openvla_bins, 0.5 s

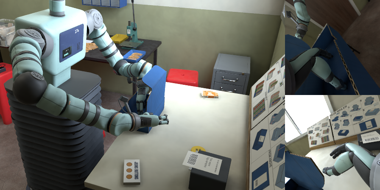R 59 80 1045, 35 -11 93, 93 19 -32, 41, tips 13 12 105, 18 66 105, 4 67 105. L 0 79 1277, 14 90 41, 16 -43 89, 81, tips 13 12 102, 18 -84 105, 4 -90 105. Base. Camera 1462, 2 -88 -47

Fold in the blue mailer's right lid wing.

93 121 151 128 125 126 131 128 128 128 128 128 128 128 128 128 128 128 128 128 128 128 225 128 128 128 128 128 128 128 128 128 128 128 128
